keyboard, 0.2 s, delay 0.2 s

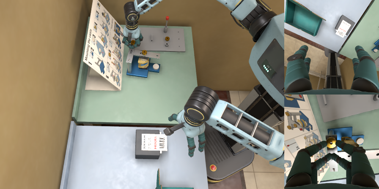R -31 997 830, 0 100 0, 97 0 -24, 18, tips 17 -18 130, 19 17 131, -19 5 127, -19 -5 127. L 157 754 260, 0 100 0, -43 0 90, 112, tips 19 66 131, 19 -66 131, -19 -66 131, -19 66 131. Camera 1139, 2 88 47, 100 -2 0

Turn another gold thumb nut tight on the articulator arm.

R> z10 thumb 0 -5 0 index 0 5 0 middle 0 5 1 ring 0 -5 1
